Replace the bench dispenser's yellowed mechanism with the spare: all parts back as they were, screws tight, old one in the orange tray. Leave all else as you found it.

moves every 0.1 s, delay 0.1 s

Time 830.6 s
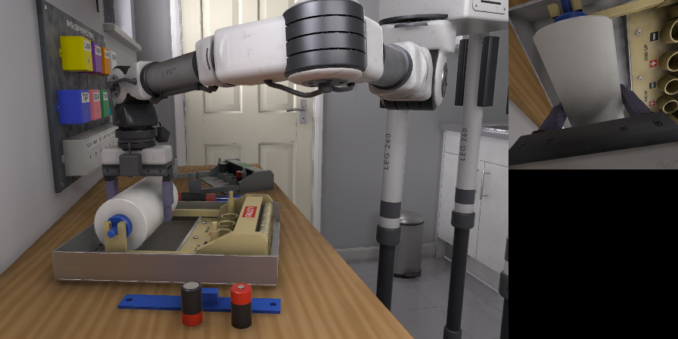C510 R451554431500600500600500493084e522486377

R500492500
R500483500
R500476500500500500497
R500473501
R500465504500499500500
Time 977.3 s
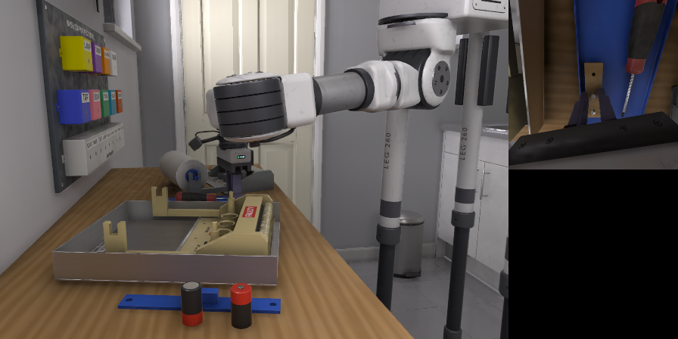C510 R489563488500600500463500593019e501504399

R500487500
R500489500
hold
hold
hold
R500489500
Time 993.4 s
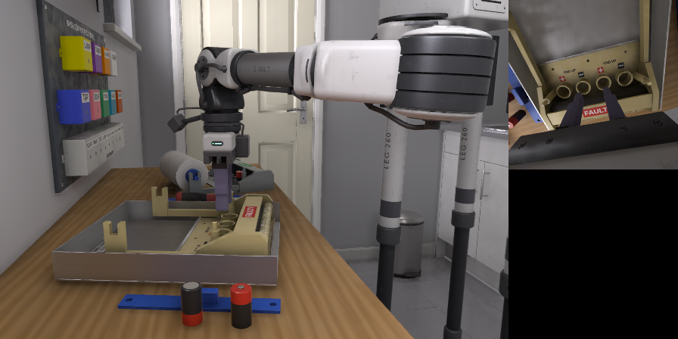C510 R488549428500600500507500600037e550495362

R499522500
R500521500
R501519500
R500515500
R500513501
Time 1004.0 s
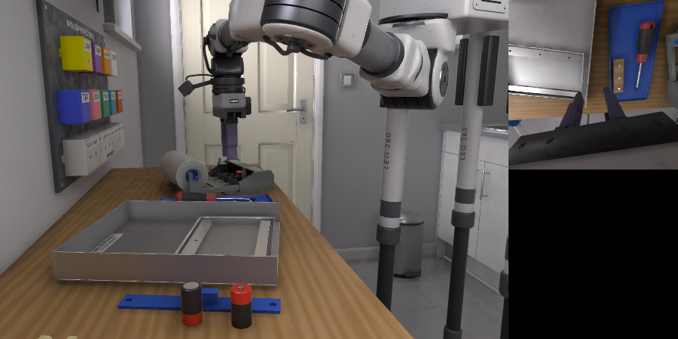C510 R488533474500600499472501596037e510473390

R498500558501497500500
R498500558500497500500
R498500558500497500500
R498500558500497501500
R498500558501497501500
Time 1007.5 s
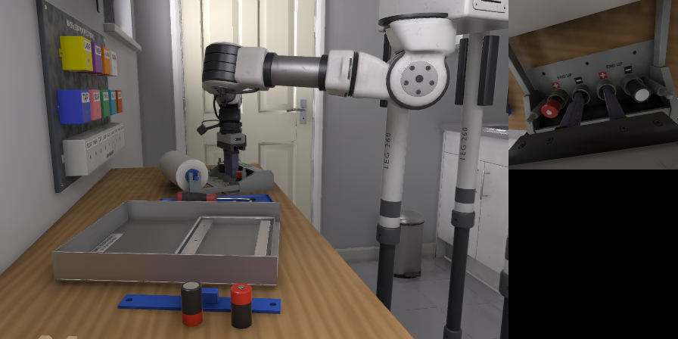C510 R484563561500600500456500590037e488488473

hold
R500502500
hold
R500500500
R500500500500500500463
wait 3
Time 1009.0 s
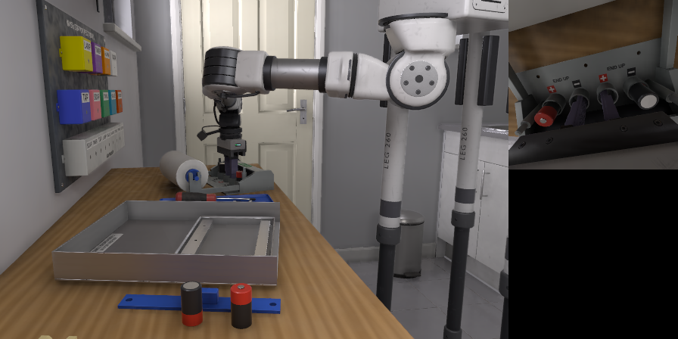C510 R484565561500600500456500590026e488489472

R500472501
R500468500
R499469500
R499467500
R500468497
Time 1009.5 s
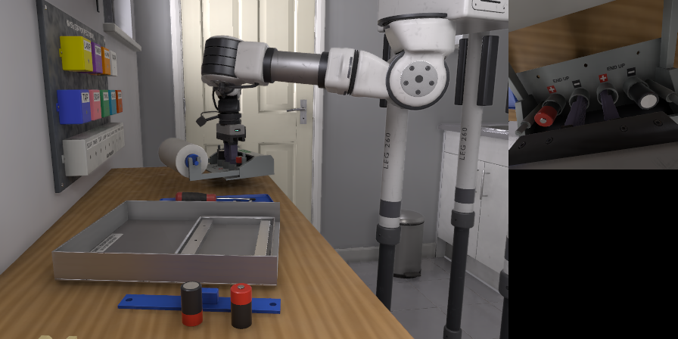C510 R484553561501600500456500590026e489482471

R500467483500502501500
R501471466500504501500
R501481451500505501500e494489452
R501490444499506501500e495495447
R501496441499506501500e498497444
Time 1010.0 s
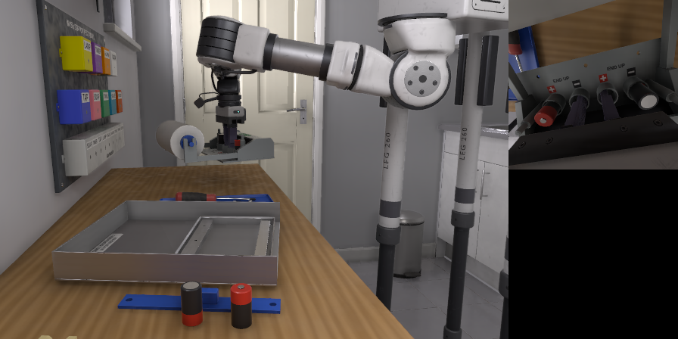C510 R484541547500600501462499592026e487476453

R502497441499506500500e503492443
R502497441499506500500
R502496441499507501500
R501496441499506501500
R501496441500506501500
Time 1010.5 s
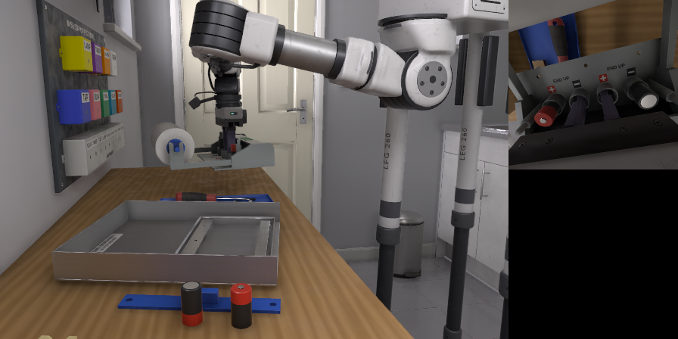C510 R485541517500600500473500596026e491474424

R501496441500506501500
R502497441500506501500
R502497441499506501500
R502496442499506501500
R501496442499506501500
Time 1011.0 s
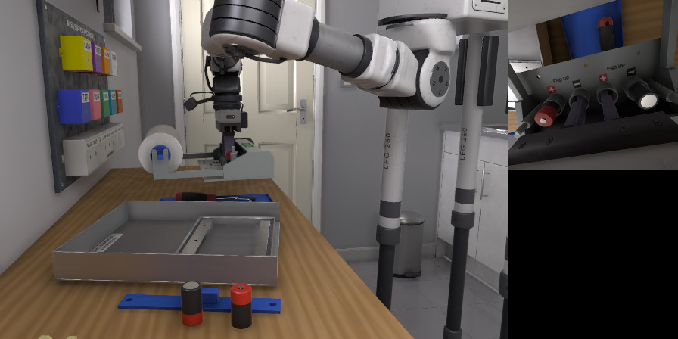C510 R486541487499600500484500599026e505474396

R501496442500506501500e541508451
R501497442500506501500e545509453
R501496442500505501500e548506458
R501496442500505501500e551505462
R501496442500505502500e553504467
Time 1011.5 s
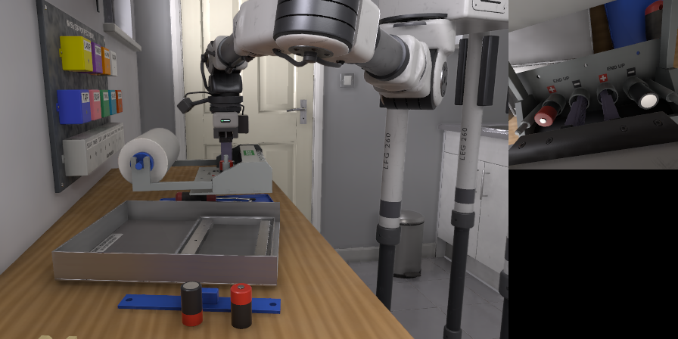C510 R487541457500600500496500600026e529478374

R501499443500506502500e553506471
R501502445500505501500e549508477
R501513455500504501500e540511483
R500524468499502501500
R500529484499501501500
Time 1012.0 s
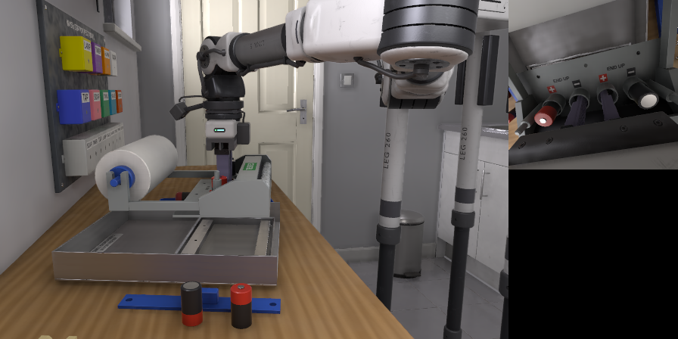C510 R489546430499600501506499600026e550483363

R500526495
R500518501
R500510502
R500502501
hold
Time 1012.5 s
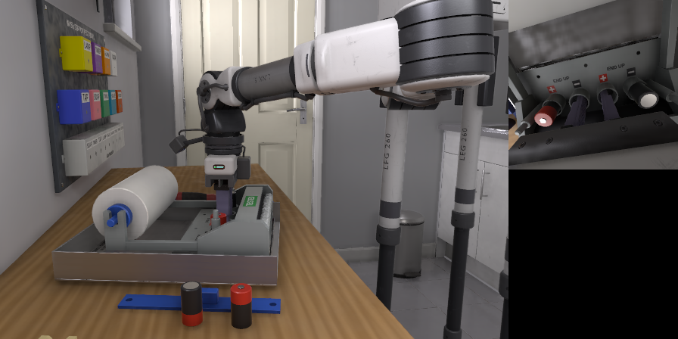C510 R489558428499600500506500600026e550488363

hold
hold
R500495500501500502500
R500497501
R499501501500501502500
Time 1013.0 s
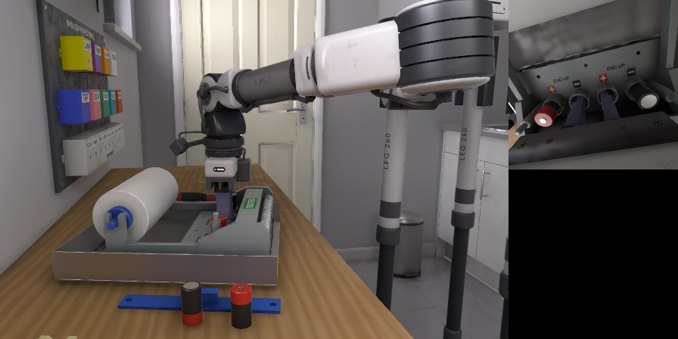C510 R488558428498600500506500600026e551489362

R499503502
R499503501
R499501500500500502500
R500501500
R500500500
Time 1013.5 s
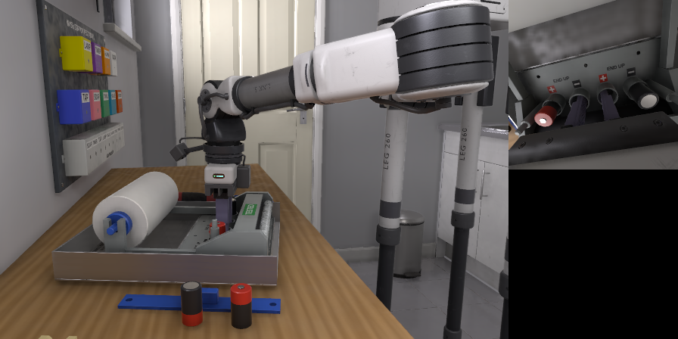C510 R488561428497600500507500600026e550490362

hold
R500497500
hold
hold
R500501500500500501510
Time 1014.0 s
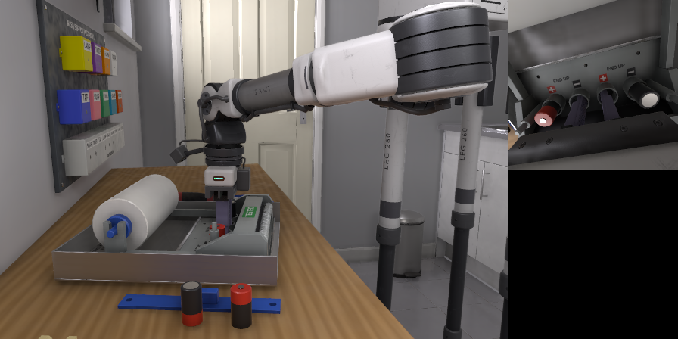C510 R488562428498600499507501600026e550490363

hold
hold
hold
hold
hold
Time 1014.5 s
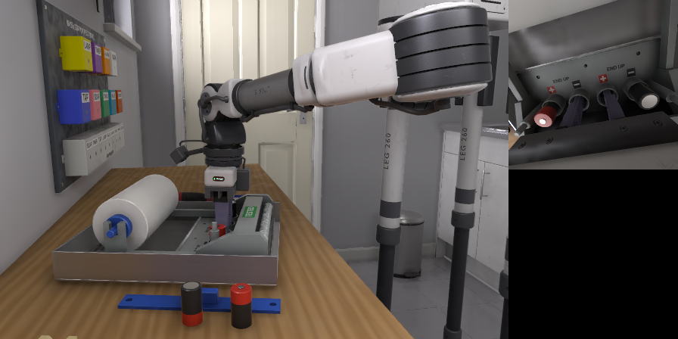C510 R488562428497600499507501600036e550490363

R500495501
R500487501
R500478500
R500473499
R500473500
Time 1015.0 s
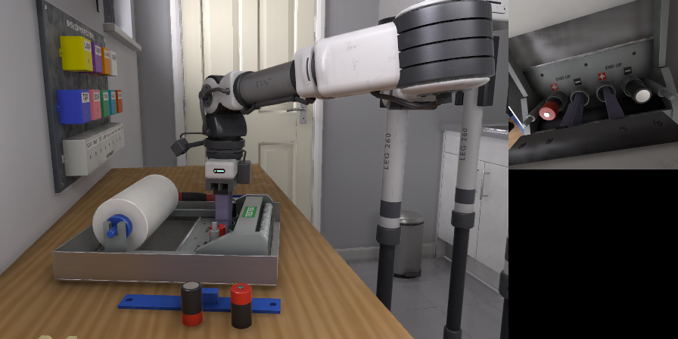C510 R488556428497600499507501600036e550486363

R500476500
R500482500
R500491500
hold
hold
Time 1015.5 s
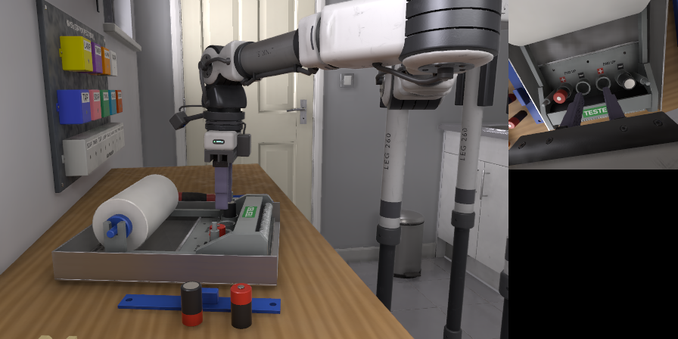C510 R488547428497600499507501600036e551482363

R500488500500500500483
R499476503500499500500
R498472517500496499500
R496477535500492499500
R494487549500489499500
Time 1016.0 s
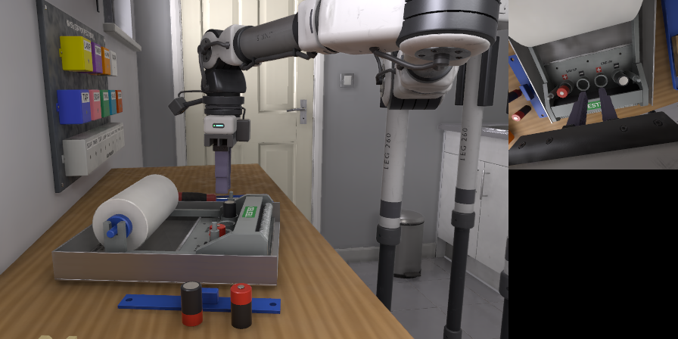C510 R488538433498600500504500600019e546476366

R493495555500488499500e448492526
R494500557500488499500e448494529
R494501557501488499500
R493500557501488499500
R493501557500488499500
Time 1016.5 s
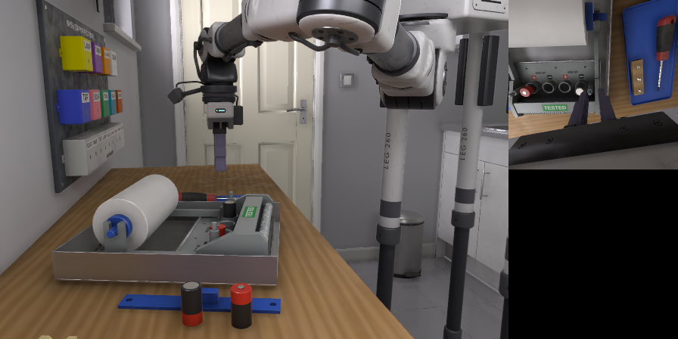C510 R484536461499600500483500599019e520472382

R494507555500488500500
R494515550500489500500
R495527538501491500500
R497537524501494500500
R499538511
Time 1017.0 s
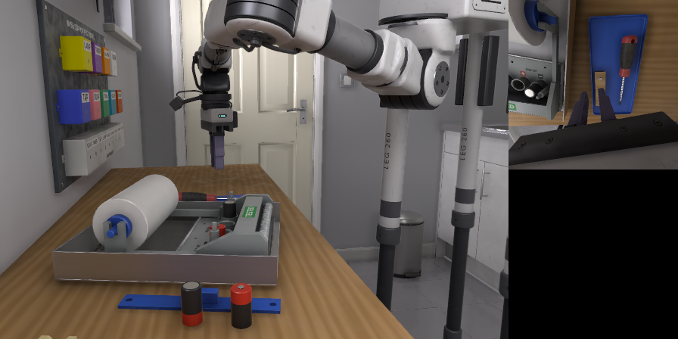C510 R480544485500600500465500594019e502474400

R500532504
R501518501500500500500
hold
R500500499
hold
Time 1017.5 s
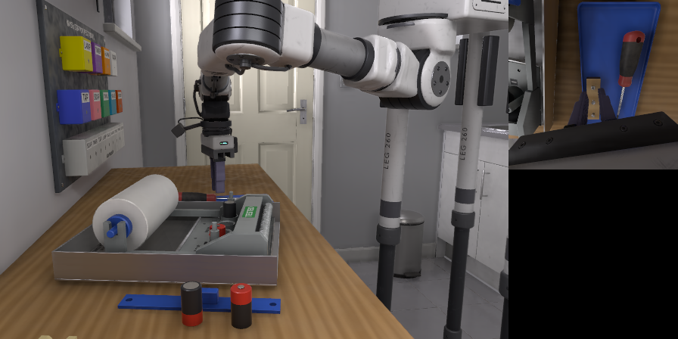C510 R480555487500600500464500593019e500478401

hold
hold
R500505500
R500510500
R500512500
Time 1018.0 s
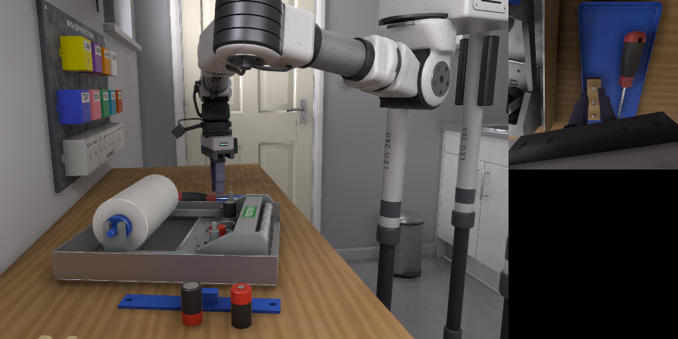C510 R480557487500600500464500593019e500479402

R500510500
R500509500
R500508500
R500508500
R500508500
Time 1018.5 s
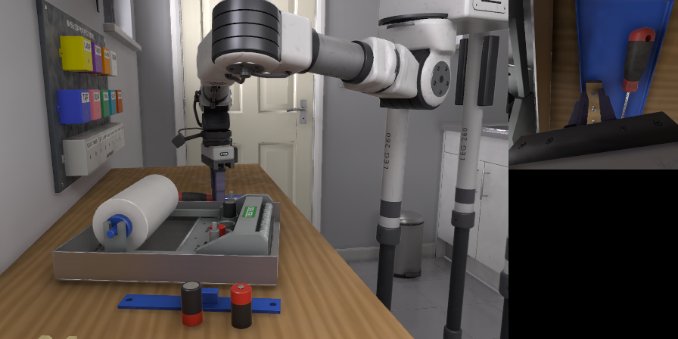C510 R480562487500600500464500593019e500481402

hold
hold
hold
R500500500500500500481
hold
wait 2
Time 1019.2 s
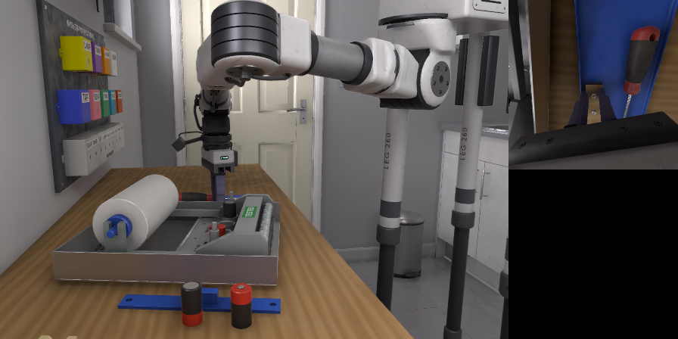C510 R480563487500600500464500593011e499482402

hold
hold
hold
hold
R500492500
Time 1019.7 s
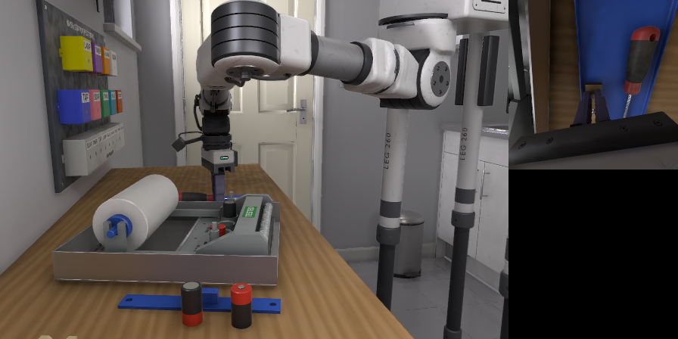C510 R480563487500600500464500593008e499482402

R500484500e502496498
R500479500
R500479500
R500476500
R500471499
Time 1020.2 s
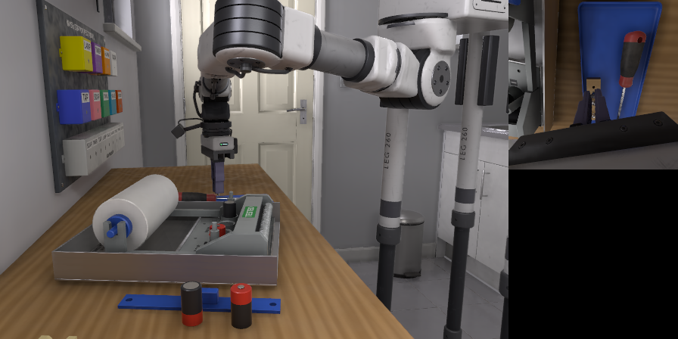C510 R480553487500600500464500593008e501477401

R499461496500501500500
R499455490500502500500
R497461474500504500500
R496475458500507500500
R494488447500508500500
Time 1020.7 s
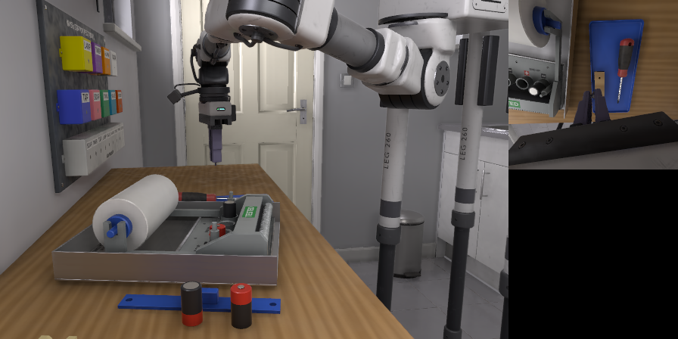C510 R479535477499600500469500595008e510469392

R494496445500509499500
R494500444500509499500
R494501444500509500500e537513466
R494500444500509501500
R494500444500509500500
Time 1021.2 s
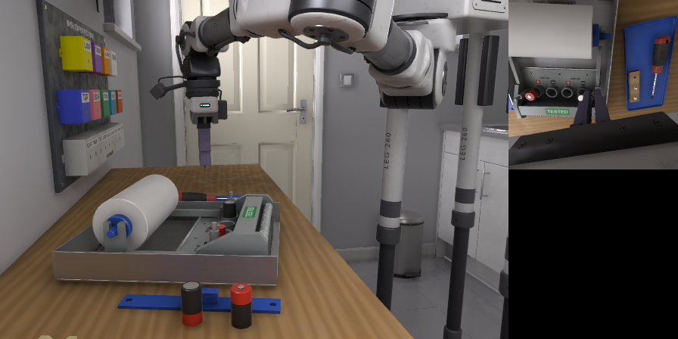C510 R477534448500600501484499599008e529474374

R493500444499509500500
R493501443499509500500
R493502444500509501500
R494505445500509501500
R495516452500508500500
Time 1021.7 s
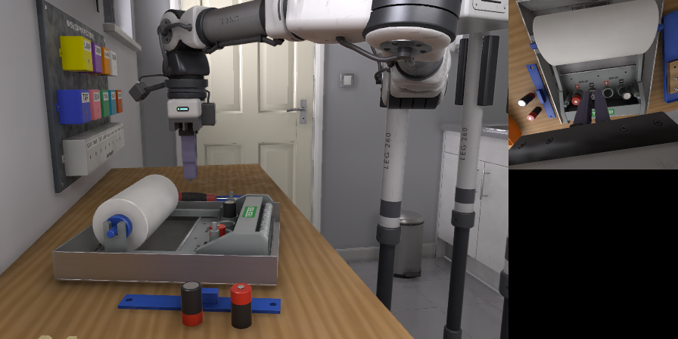C510 R474535420500600501500499600008e546478365

R496528462499506500500
R497539477499504500500
R498543489
R500540497500501500500
R500532499
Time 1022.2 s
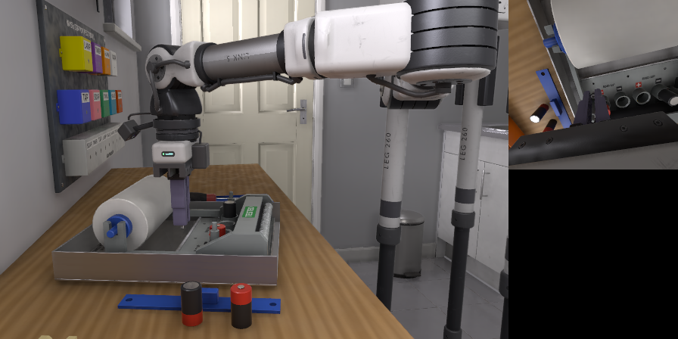C510 R473553408500600500507500600008e550488362

R500518500
hold
hold
hold
R500504500
R500507501
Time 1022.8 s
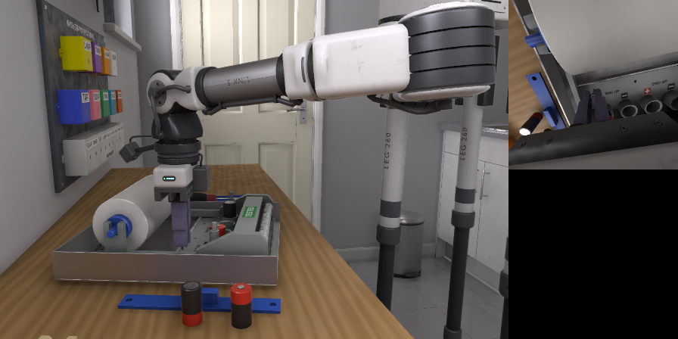C510 R473557408500600500507500600008e550490362

R501508501
R500506500
R500506500
R500505500e500505500
Re500506500
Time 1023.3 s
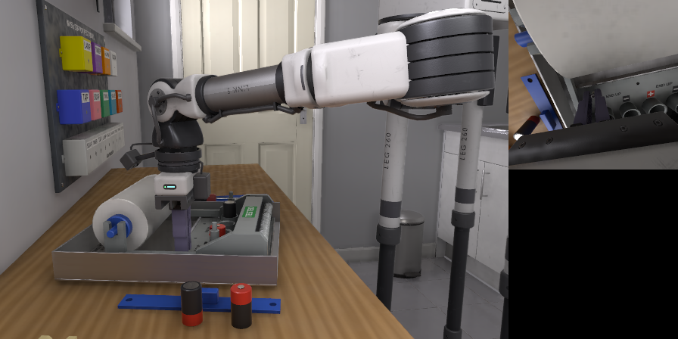C510 R473561408500600500507500600008e550492362

R500501500
hold
hold
R500501500
R500502500
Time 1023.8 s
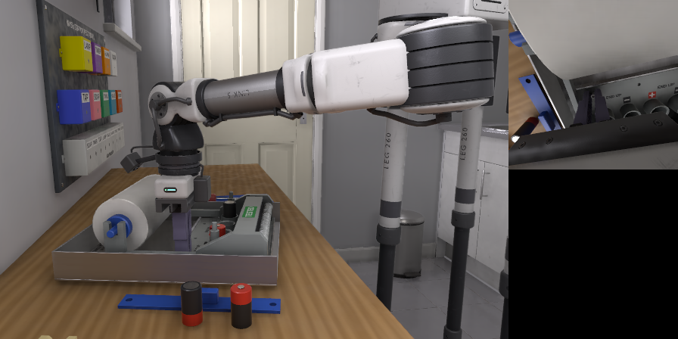C510 R473562408500600500507500600008e550493362

hold
hold
hold
R500500500500500500511
hold
hold
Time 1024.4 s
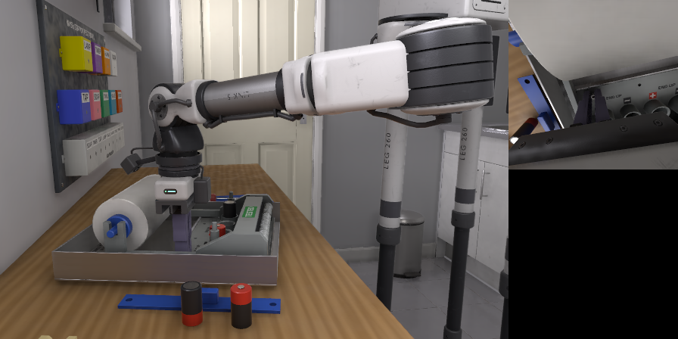C510 R473562408500600500507500600008e550493362

hold
hold
hold
R500495500
R500487500
R500479500
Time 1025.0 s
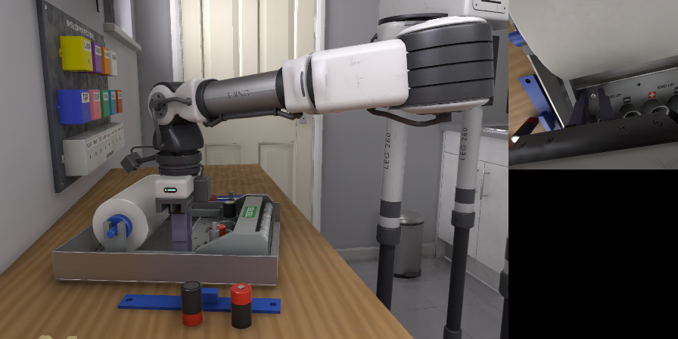C510 R473560408500600500507500600019e550492362

R500474500
R500473499
R500475500
R500482500
R500491500
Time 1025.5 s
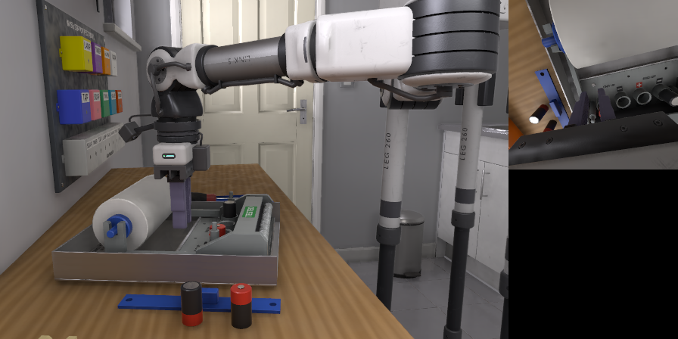C510 R474548408500600500507500600019e551486362

hold
hold
hold
R500488500
R500477503
R503472517500497500500
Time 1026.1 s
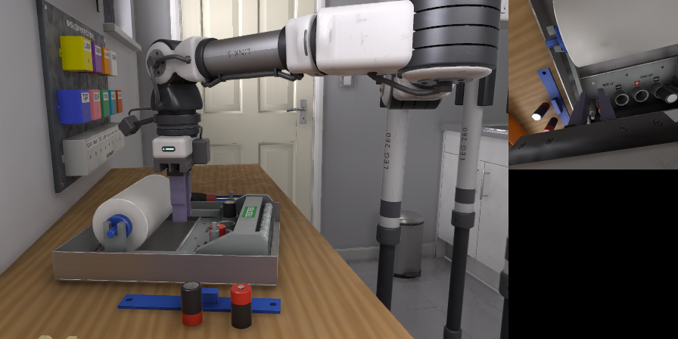C510 R473544408500600500507500600019e551483363

R507477534500494500500
R511486547500493500500
R512495553500492500500
R512500555500491499500
R512500556500491499500
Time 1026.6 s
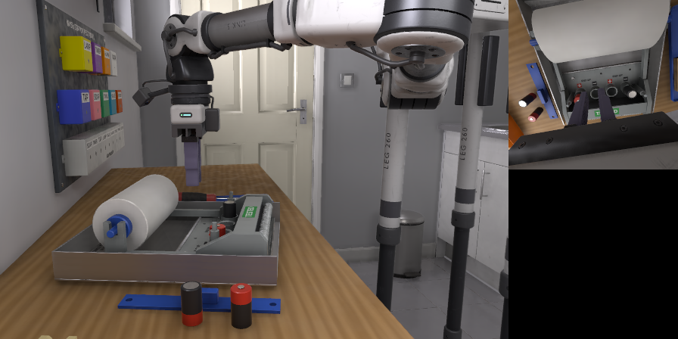C510 R477536429500600500496500600019e541477367

R513500556500491500500e466494518
R513500556500491500500
R512500555500491500500
R512500555500491500500
R512500555501491500500
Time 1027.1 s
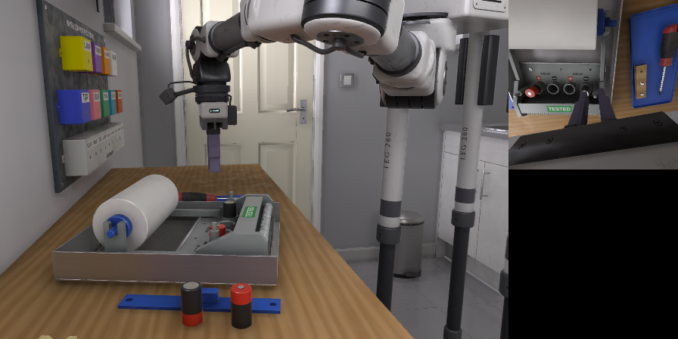C510 R483536457500600499480501598019e522472379

R512501555501491499500
R512507553500491499500
R511516549500492500500
R508528536500494500500
R505536523501496500500
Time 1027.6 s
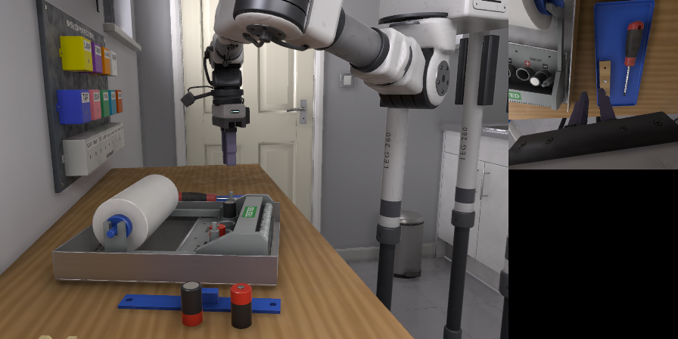C510 R488541484500600499466501594019e504471398

R502537511e488521509
R501531504
R501518501
hold
hold
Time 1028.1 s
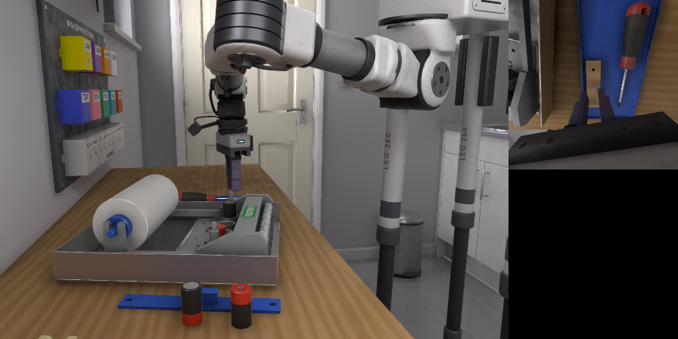C510 R489555489500600500464500593019e501478401

R500500499
hold
hold
R500505500
R500510500
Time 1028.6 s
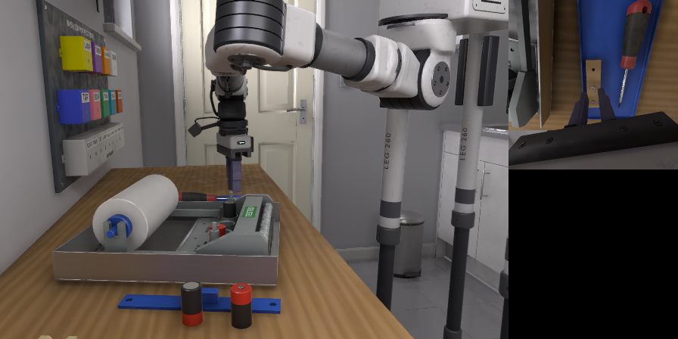C510 R489555488500600500464500593019e501478401

R500512500
R500510500
R500508500
R500508500
R500509500
